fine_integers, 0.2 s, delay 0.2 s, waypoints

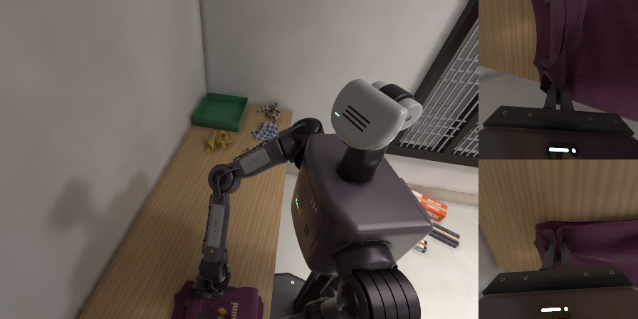R 447 8 80, 38 -12 -92, -88 27 -40, 10. L 509 197 81, 38 -11 -92, -88 27 -40, 7. Base. Camera 348 342 1145, -8 -71 -70, -100 9 2
44743,756,8001,-17024,22996,-4796,1014,50885,19732,8067,-16983,23005,-4738,677,0,0,0

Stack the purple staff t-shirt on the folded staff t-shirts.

44801,745,6944,-17884,24132,-2530,663,51260,19668,6946,-17909,24144,-2437,446,-3,-20,4
